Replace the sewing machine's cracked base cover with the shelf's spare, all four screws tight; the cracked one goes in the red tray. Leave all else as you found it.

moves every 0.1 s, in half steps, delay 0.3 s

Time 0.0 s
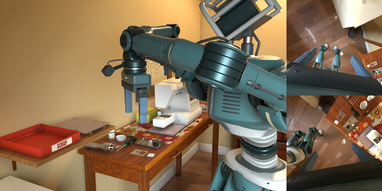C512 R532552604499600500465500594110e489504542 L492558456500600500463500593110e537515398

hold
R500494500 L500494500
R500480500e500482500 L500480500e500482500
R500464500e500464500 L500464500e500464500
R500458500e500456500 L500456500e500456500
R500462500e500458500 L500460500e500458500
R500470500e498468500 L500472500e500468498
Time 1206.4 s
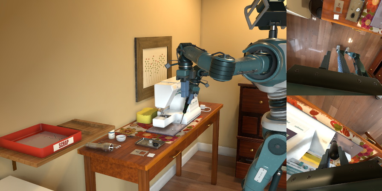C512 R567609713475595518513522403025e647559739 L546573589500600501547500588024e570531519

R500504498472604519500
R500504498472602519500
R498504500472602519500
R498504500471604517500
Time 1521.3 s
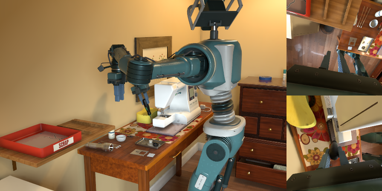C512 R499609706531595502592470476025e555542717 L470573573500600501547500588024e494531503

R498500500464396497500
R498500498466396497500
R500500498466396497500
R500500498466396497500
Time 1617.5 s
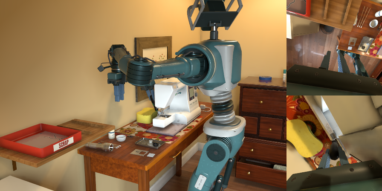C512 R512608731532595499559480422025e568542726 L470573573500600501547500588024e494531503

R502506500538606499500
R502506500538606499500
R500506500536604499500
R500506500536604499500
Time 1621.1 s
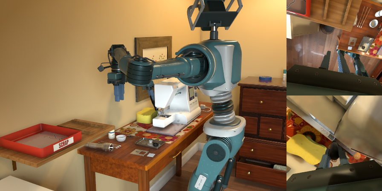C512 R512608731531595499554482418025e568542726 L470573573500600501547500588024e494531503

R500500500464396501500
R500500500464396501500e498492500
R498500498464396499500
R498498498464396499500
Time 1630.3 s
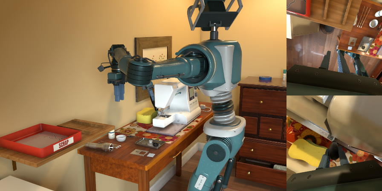C512 R512609731532595499514494401025e568543726 L470573573500600501547500588024e494531503

R502506500538606499500e500496500
R500506500536604499500
R500506500536604499500
R500506500538606499500
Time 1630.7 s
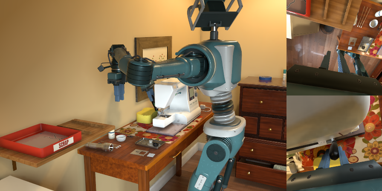C512 R512609730532595499433522429025e567543726 L470573573500600501547500588024e494531503

R500506500538606501500
R502506502538606501500
R500506502536606501500
R500506502536604499500
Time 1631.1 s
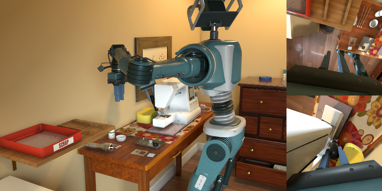C512 R511609730532595499406532493025e567542725 L470573573500600501547500588024e494531503

R500506502536604499500
R500506502536606499500
R502504504534598499500
R502500502522562500500
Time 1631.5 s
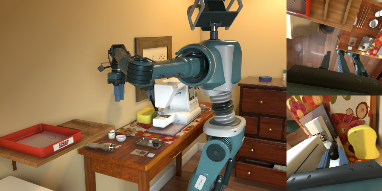C512 R511609730532595499439521576025e567543725 L470573573500600501547500588024e494531503

R502496502506516501500
R500496500488460501500
R500496500472418501500
R500498500466400499500
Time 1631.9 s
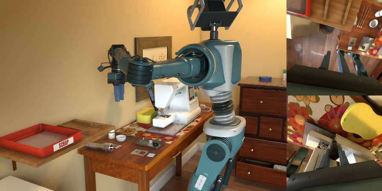C512 R511609730531595499479508597025e568543726 L470573573500600501547500588024e494531503

R502500500466396499500
R502500498466396501500
R502498500466396501500
R500498500466396501500
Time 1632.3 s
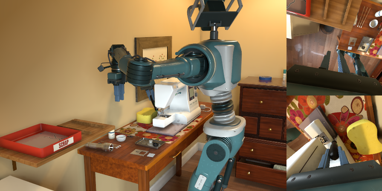C512 R511608730532595499423527558025e567543725 L470573573500600501547500588024e494531503

R500500502464396501500
R502500502464396499500
R502500500466396499500
R502500500466396501500e502490502
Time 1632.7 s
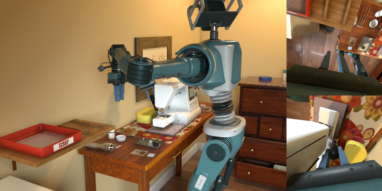C512 R512608730532595499407531479025e568543726 L470573573500600501547500588024e494531503

R500498502464396501500
R500498502464396501500
R500500502466396501500
R500500502466396501500
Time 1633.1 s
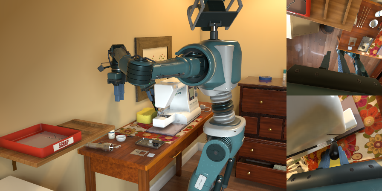C512 R512608730532595499452515414025e568542726 L470573573500600501547500588024e494531503

R500500502464396499500
R498500502464396499500
R498500502466396501500
R498500500466396501500
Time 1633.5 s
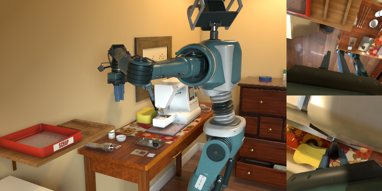C512 R512608731532595499527490404025e568542726 L470573573500600501547500588024e494531503

R498500500464396501500
R498500500464396499500
R498500500464396499500
R500500500464396501500
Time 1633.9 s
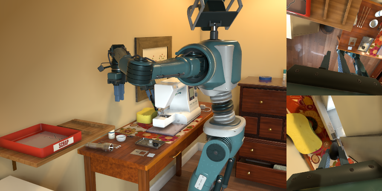C512 R512608731532595500586471457025e567542726 L470573573500600501547500588024e494531503

R500500498464396501500
R500500498464396501500
R498500498464396499500
R498500498464396499500
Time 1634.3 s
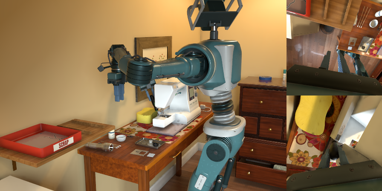C512 R511608731532595500588471537025e567542726 L470573573500600501547500588024e494531503

R500500498466404501500
R502504500478440502500
R502506500492478501500
hold
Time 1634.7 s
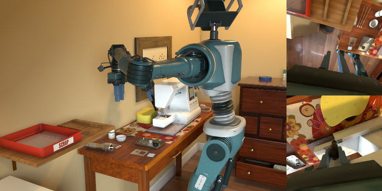C512 R511609730532595499535489593025e567542725 L470573573500600501547500588024e494531503

hold
R502504500
hold
R502504500502508500500
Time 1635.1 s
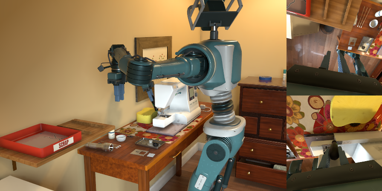C512 R511609730532595500526492596025e567542725 L470573573500600501547500588024e494531503

R500504500514544499500
R500506502528584499500
R502506502536602499500
R502504502536606501500
R504504502536606501500
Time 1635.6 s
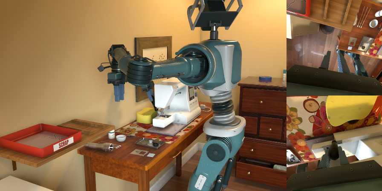C512 R511609731532595499554482582025e567543725 L470573573500600501547500588024e494531503

R502504502536606501500e506494503
R502506502536606499500
R502506502536606499500
R504504500538606501500
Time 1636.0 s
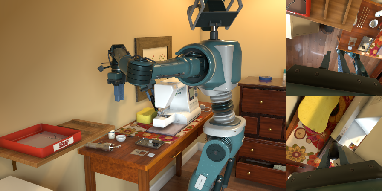C512 R511609731532595499594468514025e567542725 L470573573500600501547500588024e494531503

R504504500538606501500
R502504500536606501500
R502506500536606499500
R502506500536604499500
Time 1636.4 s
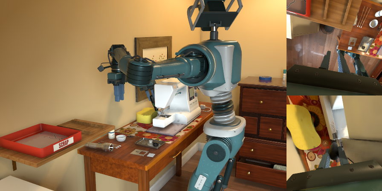C512 R512609731532595500579473444025e567542726 L470573573500600501547500588024e494531503

R502504500536604501500
R502504500536606501500
R502506500536606499500
R500506500538606499500
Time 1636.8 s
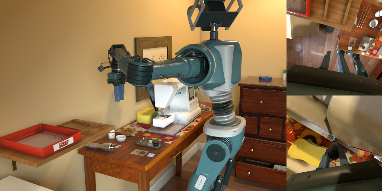C512 R512609730532595499505498400025e568543726 L470573573500600501547500588024e494531503

R500506500538606499500
R500506500536606499500
R502506500536604501500
R500506500538604499500
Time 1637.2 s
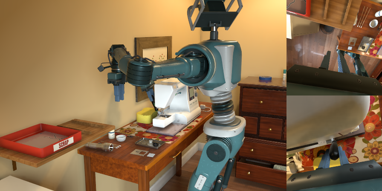C512 R512609730532595499433522429025e567543726 L470573573500600501547500588024e494531503

R500506500538606499500e496496498
R500506502536606499500
R500506502536606501500
R500506502536606499500
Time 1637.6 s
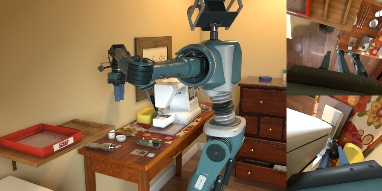C512 R511609730532595499405532504025e567543725 L470573573500600501547500588024e494531503

R500506500538604499500
R500506502538604499500
R502504502534598501500
R502500504522562500500
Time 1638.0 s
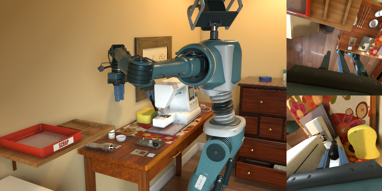C512 R511609730532595499439521576025e567543725 L470573573500600501547500588024e494531503

R500498502506516499500
R500498500486460501500
R502496500472418501500
R502496500466400501500
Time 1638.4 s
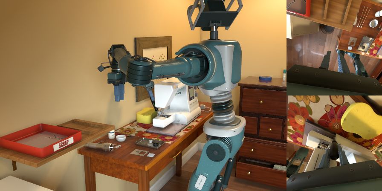C512 R511609730532595499480508598025e567543725 L470573573500600501547500588024e494531503

R500498500466396501500
R500500500466396501500
R502500500466396499500
R502500500466396499500
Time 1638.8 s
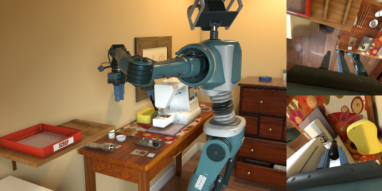C512 R511608730532595499429524566025e567543726 L470573573500600501547500588024e494531503

R502498500464396501500
R502498500464396501500
R500500502466396501500
R500500502466396501500
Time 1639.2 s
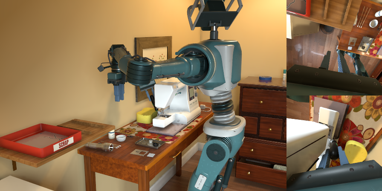C512 R512608730532595499407531479025e568543726 L470573573500600501547500588024e494531503

R500500502464396501500
R500500502464396501500
R500500500466396501500
R500500500466396501500
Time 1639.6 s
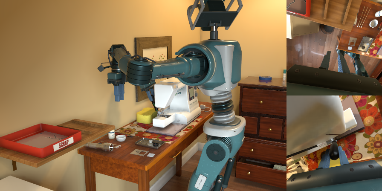C512 R512608730532595499444518419025e568543726 L470573573500600501547500588024e494531503

R500498502464396499500
R500498502464396499500
R498500502464396501500
R498500500464396501500
